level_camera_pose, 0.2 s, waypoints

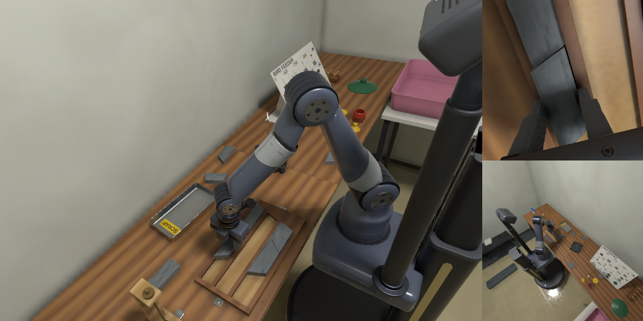R -112 822 571, -8 99 6, 83 10 -55, 36. Base. Camera 866, -6 64 76, 100 10 0
R472706393492599506583510445036 B500500500

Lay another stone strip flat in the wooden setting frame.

R472706393493600504583508445001
